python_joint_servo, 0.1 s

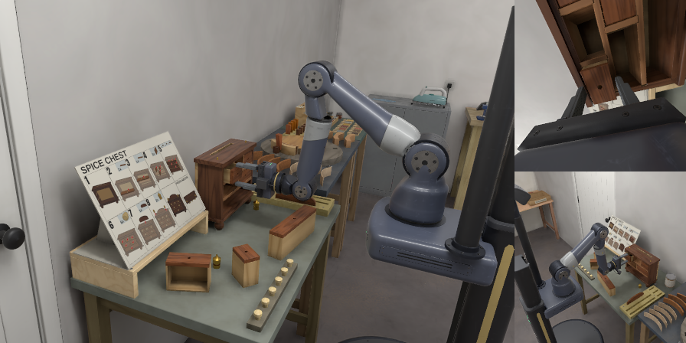R joints 3 66 107 -3 -83 90, 614 -15 199, 100 0 0, 0 -1 -100, 56. Torso joints 537. Base. Camera 103 1152 685, 34 -88 -35, -92 -38 5
arm.servo_j([0.047, 1.157, 1.867, -0.046, -1.457, 1.571])
arm.gripper.move(0.056)
torso.move(0.537)
base.move(0.000, 0.000, 0.000)

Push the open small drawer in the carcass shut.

arm.servo_j([0.048, 1.159, 1.891, -0.047, -1.483, 1.570])
